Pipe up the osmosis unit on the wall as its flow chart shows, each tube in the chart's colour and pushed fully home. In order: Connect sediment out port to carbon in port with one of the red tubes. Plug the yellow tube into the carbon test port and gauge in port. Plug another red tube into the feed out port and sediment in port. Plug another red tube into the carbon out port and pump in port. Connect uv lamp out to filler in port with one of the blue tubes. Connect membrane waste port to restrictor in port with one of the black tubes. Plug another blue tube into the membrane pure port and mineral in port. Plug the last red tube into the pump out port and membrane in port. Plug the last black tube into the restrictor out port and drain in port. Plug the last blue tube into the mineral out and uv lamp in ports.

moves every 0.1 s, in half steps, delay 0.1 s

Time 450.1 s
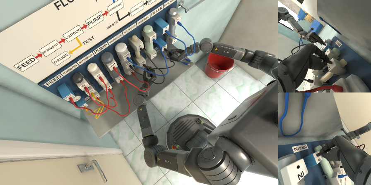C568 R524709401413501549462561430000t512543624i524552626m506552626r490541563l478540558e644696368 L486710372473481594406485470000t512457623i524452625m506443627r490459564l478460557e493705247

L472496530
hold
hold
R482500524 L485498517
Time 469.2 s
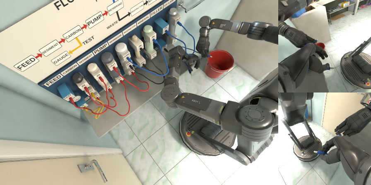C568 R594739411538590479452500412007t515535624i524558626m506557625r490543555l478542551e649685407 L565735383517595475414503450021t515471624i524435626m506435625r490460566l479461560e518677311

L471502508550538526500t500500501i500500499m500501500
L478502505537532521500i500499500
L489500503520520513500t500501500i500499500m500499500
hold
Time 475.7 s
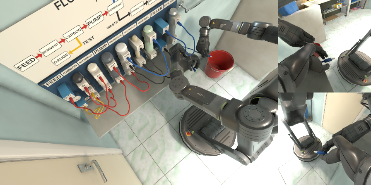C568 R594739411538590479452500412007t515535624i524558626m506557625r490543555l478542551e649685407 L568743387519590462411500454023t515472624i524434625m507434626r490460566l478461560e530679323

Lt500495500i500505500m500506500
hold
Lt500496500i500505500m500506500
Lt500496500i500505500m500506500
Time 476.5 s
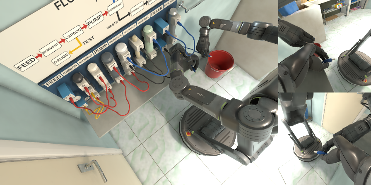C568 R594739411538590479452500412007t515535624i524558626m506557625r490543555l478542551e649685407 L568743387519590462411500454010t515468625i524443626m506443625r490460566l478461560e530679323

Lt502487496i499503498m500506498r500500497l501500497
Lm500505498
Lt501489497i499505499r500500497l501499497
Lt500490497i499506498r500500497l501499497
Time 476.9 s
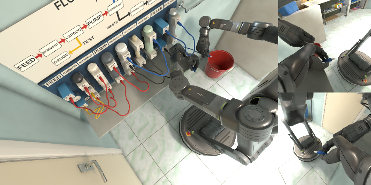C568 R594739411538590479452500412007t515535624i524558626m506557625r490543555l478542551e649685407 L568743387519590462411500454007t515465624i524442625m506444626r490460563l479461557e530679323

Lm500506497
Lt500489497r500500497l500500498
Ll500500498
Lm499506498r500499497l500500498
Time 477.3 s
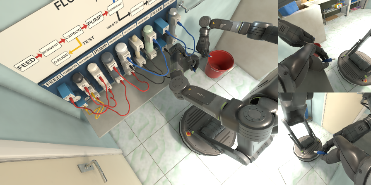C568 R594739411538590479452500412007t515535624i524558626m506557625r490543555l478542551e649685407 L568743387519590462411500454007t515466624i524443625m507444625r490460559l479460554e530679323

Ll500499498
R501496494t502515495i499491497m499493497 L501496494t502483495i498507498m499508497
R506492490t502516494 L506494490t502482494m499508496r499499499
R512488481t502518494i498490496m499492496 L511490479501498498500i498508497m499509495l500499499
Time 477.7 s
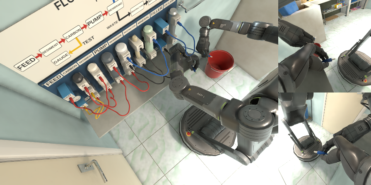C568 R594738410538590479452500412007t515535624i524557626m506557625r490543555l478542551e649685407 L568742386519590462411500454007t515465624i524443625m506444626r490459557l479459552e530679323

R520484472e539498510 L520484465i498509497r500499499
R525480459500496507500e556498512 L523480441507500500500
R529474445503492518500e573502508 L523478418514506504500
R528470433505484534500 L515478394524514508500t502482494m500509496r500499499
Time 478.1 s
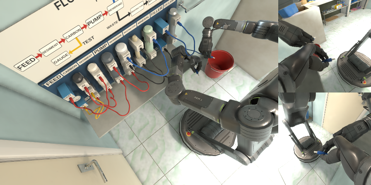C568 R598735404535592481454499411006t515536624i524557626m505557625r490543555l478542551e660685408 L572740377518592466411501455006t515465624i523443626m505444625r490458556l478458551e521680312

R524466423510478549500 L503478374532522513500
R517468423514470561500 L491474374539532520500
R507468429520462574500 L483466388544542528500
R488468443529456582500 L479450423545554533500
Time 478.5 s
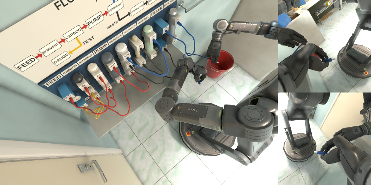C568 R600730390501600493473493404006t515536624i524557626m505557625r490543555l478542551e678687406 L570735356502599487404498472006t515465624i523443626m506444626r490457556l478458551e509676291

R469470462536452589500 L478436460542562538500
R451472481547448591500 L474426489537572542500
R440472493554446591500 L466426498531580548500
R436470497564446587500e525522475 L461436494520588548500e489432540
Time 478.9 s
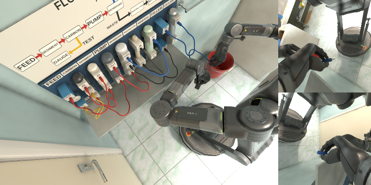C568 R590724386445583511504516401006t515536624i524557626m505557625r490543555l478542551e687688403 L564723352477595519404474513006t515465624i523443626m506444626r490457556l478458551e504666291

R434468499573446583500e521524473 L454444487510594549500e492430542
R438468494579448578500 L452450482499600547500e497432543
R443468490581454570500 L453454480490606543500
R445472494581460560500 L455458481480608539500
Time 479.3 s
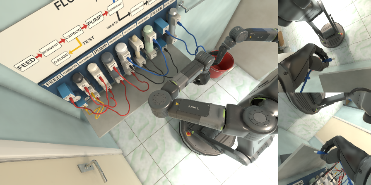C568 R576717386408537515514565426006t515536624i524557626m505557625r490543555l478542551e691692398 L555713350468586541443449564006t515465625i523442626m506445626r490457556l478458551e503653298

R443474504579464552500 L456460484475608536500
R439476518571470542500 L456462484472604534500
R434478534563478532500 L457462485471598531500e506424525
R433484550547484522500 L456464491475588529500e507406519
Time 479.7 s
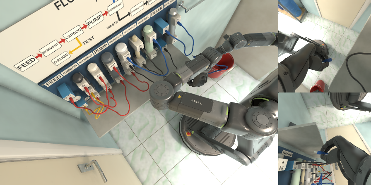C568 R565711389400503504501594466006t515536624i524557626m505557625r490543555l478542551e687694397 L547705347479587545509456589006t515465625i523442626m506444626r490457556l478458551e504642303

R434488560533490516500 L451466503480578528500e506402509
R440494566518494509500 L444472517487566525500e503432495
R444496567 L438474532495554523500e497456482
R452498562503500499500 L433480547504540519500e495478478
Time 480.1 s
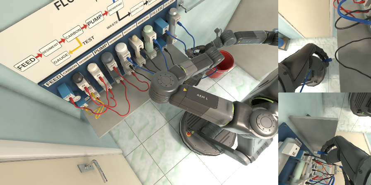C568 R553709400400494499495598481006t515536624i524557626m505557625r490543555l478542551e678693401 L537700350485588545555470578006t515465625i523442626m506444626r490457556l478458551e504628303

R460498553 L431486558512526515500e493488477
R472496537 L430494567517518511500
R486498522 L429506571519514507500
L433516574517512506500e490530486
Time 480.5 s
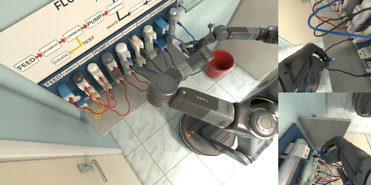C568 R547709408400495499495598482006t515536624i524557626m505557625r490543555l478542551e672691404 L525699361485583553567469567006t515465625i523442626m506444626r490457556l478458551e503626299

R500496500 L435528570516508505500e496534500
R501498498 L443536566512506503500
L450538561508504503500
L462530549506502501500
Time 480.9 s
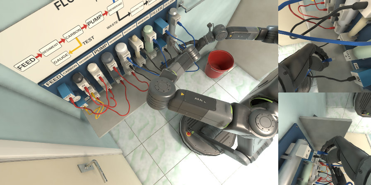C568 R546709409400495499495598482006t515536624i524557626m505557625r490543555l478542551e672691404 L512705376486578562572465560006t515465625i523442626m506444626r490457556l478458551e503633300

L474522533
L486512519
L496506507
hold
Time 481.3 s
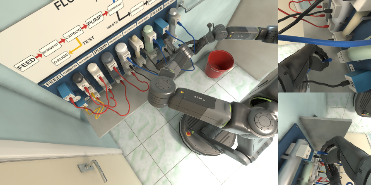C568 R546709409400495499495598482006t515536624i524557626m505557625r490543555l478542551e672691404 L508708381486577563573465559006t515465625i523442626m506444626r490457556l478458551e503635302

hold
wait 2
R499498502t502520493i498489496m500490496 L500498500t501479492i498511496m500511495
R496496502497502501500t503521492 L498498503t501478492
R493496507497504501500i498488496m500490495 L495498508m499512494
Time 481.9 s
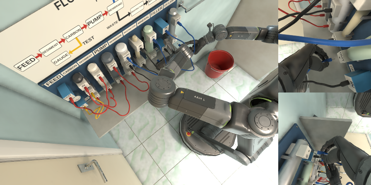C568 R546709409400495500495598481006t515536624i524557626m506557625r490543555l478542551e671691404 L508708382486576563572464559006t515465625i523443626m507444626r490457556l478458551e503635302

R491498511496506502500t503521492m500489495 L493498512
R490498515497504501500 L490496513
R489498514t503522492 L489496514
R489496514 L489498514
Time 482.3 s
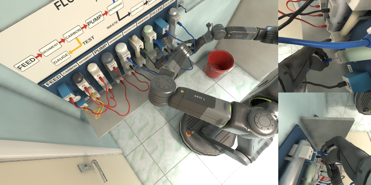C568 R544709412400495502494598479006t515536624i525556626m507557626r490543555l478542551e669691404 L506708384486577563572464559006t515465624i523442626m505445626r490457556l478458551e504635303

R490498513 L492498514
R494498510 L494498510
R496498507 L496496507
Lt502478491i498512495
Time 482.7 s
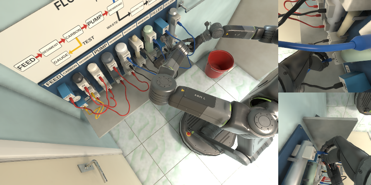C568 R542709414400495502494598479006t515536624i525557626m507557626r490543555l478542551e668691404 L504708386486577563572464559006t515465624i523442626m505445626r490457556l478458551e504636304

R498496503
hold
hold
hold
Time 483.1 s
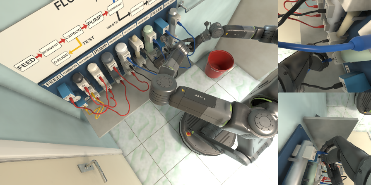C568 R542709414400495502495598479006t515536624i525557626m507557626r490543555l478542551e667691404 L504708386486577563572464559006t515465624i523443625m505445626r490457556l478458551e504636304

hold
R500496504t503524490i496486495m498487494 L498498503t503476490i498513495m500513493
R496496507t503525489i496486494m498486493 L496498507t503474490
R493494512t503526489 L493498512t503474489i498514495m500514493
R490494515 L490498515
R490494515 L489498517
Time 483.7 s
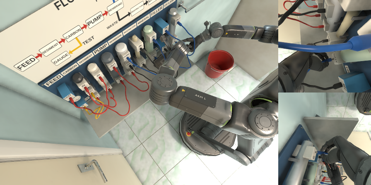C568 R542709415400495502495598479005t514537624i525557626m504557626r490543555l478542551e666690405 L504708387486577563572465559005t514464624i524443626m505445626r490457556l478458551e505636305

R489496517 L492498516
L494498513
L494496513
L493498512502500501500
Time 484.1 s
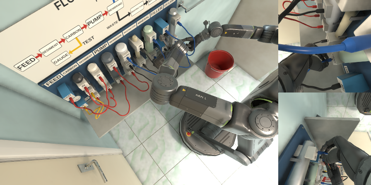C568 R541709416400495502495598479005t513537624i525556626m504557626r490543555l478542551e665690405 L503708388486577562572465559005t514464624i524443626m505445626r490457556l478458551e505636306

hold
hold
R496496507t507539479i495479490m500480489r500500501 L497498508t506461479i496521491m500521488r499500501l500500501
R498496503t509545471i494475487m500476485r500499501l500499501 L498498503t506463480i496519491m500520488r500500501
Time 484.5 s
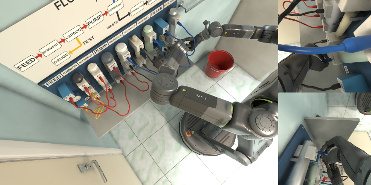C568 R541709416400495502495598479005t513537624i525556626m504557626r490543555l478542551e665690405 L503708388486577563572465559005t514464624i524443626m505445626r490457556l478458551e505636306

R500498500t506535481i496482491m500483489r500499502l501499502 L500498500t502487496i500507498m500507497r501500500l501500500
R500498496500504500500t503512495i500496497m500497496r500498506l500499502 L502500497503498499500t500501500i503500500m500499500r500500499l500500499
R502496489493516493500t501493500i501506499m501507499r500497506l500499504 L503500495509488501500t499502500i501499500m500498500r500500499
R503496480483532485500t502490501i502507500m501508500r500499507 L509502494517476503500t499502500i501498500m500498500
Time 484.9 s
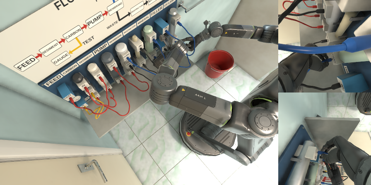C568 R541709416400495504495598479006t514537623i523559625m505559625r490541560l478541553e666691404 L503708388486576563572464560008t515466624i523441626m505444626r490457556l478458551e505636305

R504492472473554479500t501490501i501507500m501507501e467534470 L514504490532460506500t500502500i501498500m500498500
R504490467468570475500t500502501i500499501m500499501r500500503l501499504e445544456 L520506487542448508500t500505500i500495500m500493500r500500501l501500501
R504488472471572479500i500496500m500496500l501499504 L523506486551440508500t500505499i500495499m501493499r500503503l501501504
R502488478476560485500i500495500m500495500 L522506488552440507500t501495500i500506499m502505499r500502510l501503509
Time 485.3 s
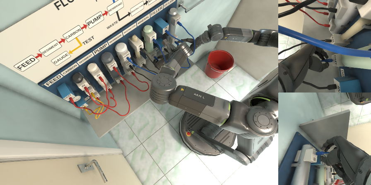C568 R542709413408512537498593464018t515531625i524564626m506564626r490540566l479539558e658697398 L505708387465561571556453568016t514470624i524438626m505438626r490458556l478458551e506642308

R501494487486536492500t500506500i500494500m500495500 L518506490545452507500t501494500i500506499m501506499
R500496493t500505500i500495500m500495500 L513506494535466505500i500505500
Rt500505500i500494500m500495500 L509502496520482503500t500495500i500505500m500505500
R499498497t500505500i500494500m500494500 Lt500496500
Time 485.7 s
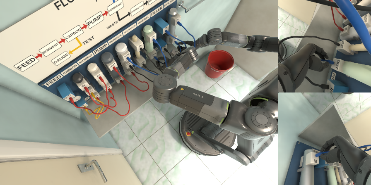C568 R542708412419521555494590457006t515537625i524558626m506559626r490540566l479539559e653699395 L507709385443541571539437567007t515465624i524443625m506443625r491460565l479461559e508648310

Rt500500499i500494500m500494500 Lt500496500i500505500m500505500
R498498499t500500499i500494499m500493499 L500498500t500495500i500505500m500506500
R498498503i499494498m500492498 Li500505499m500507499
R496498507i499499500m500492499 L499498502t500498500i499505499m500505499
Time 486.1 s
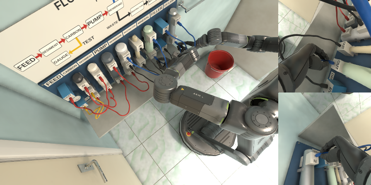C568 R542708411419521554494590457001t515537625i524551626m507554627r490540566l479539559e653699395 L507709385441538571537435566000t515462625i524447626m506446627r491460566l479461560e508648310

R495498511t501509497i498496498m499495497r500500499l500500499 L495498504t501489496i498506498m499507496r500500499l500500499
R496498514t501510497 L493498507
Ri499495498m499495496r500501498l500500498 L489496510r500500498l500500498
L487494509t501489497
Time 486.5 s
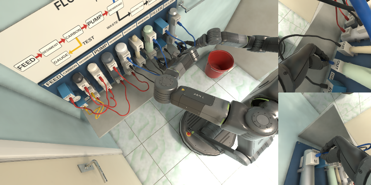C568 R542708412418521554494590457000t514538624i524550625m506553626r490540565l479539559e652699395 L507709385441538571537435566000t514462625i524450626m506448626r491460565l479461559e508648310

L487494509
hold
hold
R497500512 L490496508
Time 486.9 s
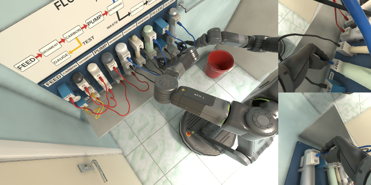C568 R542708412418521554494590457000t514538624i524549625m506553626r490541564l479539558e652699395 L506708385441539571537435566000t514460625i524451625m506447626r491460564l479461557e508648310

R498500515 L488494511
R495500523 L485492517
R491500530 L482492522e504488509
R484500537 L478494528
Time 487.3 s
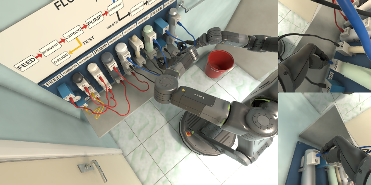C568 R542708413418521554494590457000t513539624i524549625m506553626r490541564l479539558e653698396 L506708386441539571537435566000t513458624i524451625m506447626r491460564l479461557e508648310

R479502541 L473496532
R475500543 L469498535l500499500
R476502539 L468498536
R478502538
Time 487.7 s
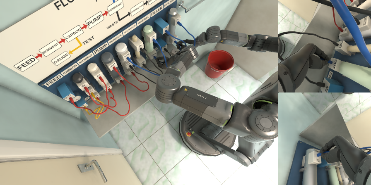C568 R541708415418521553495590456000t513541623i524549625m506555626r490541564l479539557e651697397 L505707387441540571537435567000t513456623i524450626m506446627r491460564l479460557e509647312

hold
hold
R486502526 L479498518
R492500516 L486498510
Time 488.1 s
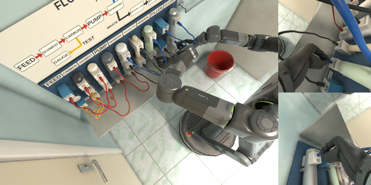C568 R541708415418521553495590456000t513541623i524549625m506555626r490541564l479539557e651697397 L505707387441540571537435567000t513456623i524449626m506446627r491460564l479460557e509647312

R497500505 L496498502
R502498497i498496499m500493497 L502498497
R502498497t502501500i499501500m500497498 L502498497t502500500i499500500m500504498
Rt502493501i500510501m500506499r500499501l500500501 Lt502509501i500491501m501495499r499500502l500500501
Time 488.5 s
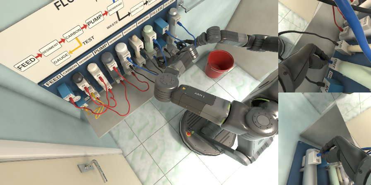C568 R542708414419521554494590457000t513541623i524549625m506554626r490541564l479539557e652698396 L506707387441539571537435566000t513456624i524450626m506446627r491460564l479460557e508647312

Rt502488501i500515500m500511499l500500502 Lt501515501i500485500m500489498l500500502
Rt502487501i501516500m500512499r500500502 Lt501516500i501483500m500488498r500500502
Rt500492500i501516499m500510499r500500501l500500502 Lt500509500i500485499m500489499r500500502
Ri500507500m500504500 L500500493i499489499m501491500l500501501
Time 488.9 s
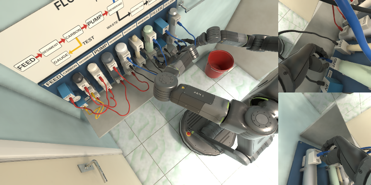C568 R542708414419521554494590457021t515529624i524563625m506565625r490541566l479539559e652698396 L506707388441538571537435566020t515471624i525436626m506436625r490460566l479460559e508647312

R501496498i499501500m500500501l501500501 Li499499499m500498500l501501501
Li500503500m500502500r500500499l501501501
Ri500498500m500499500 Li500504501r500500499
Rr499499500
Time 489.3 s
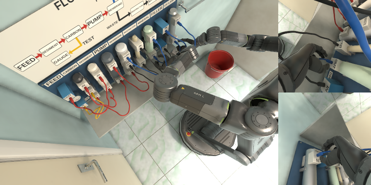C568 R542708414419521554494590457025t515527624i523566625m506567626r490541566l479539560e652698396 L506707387441538571537435566025t515473624i524433625m506433625r490460566l479461560e508647311

R504498498 L500498496
R508500495 L503496492
R521502489l500500499 L507490478
R537502478 L514482462
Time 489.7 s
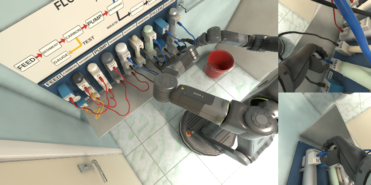C568 R543708414419521554494590457024t515527624i524566625m506567625r489540567l479539560e653698396 L506707386441538571537435566024t515473624i524434625m506433625r490460566l479461560e508647311

R560504460r501500500 L527476434500498500500
R579502441498500499500 L539470411498498496500
R592498425494500491500 L551458393489500484500
R592496416487500483500 L557444382479502466500e469458424
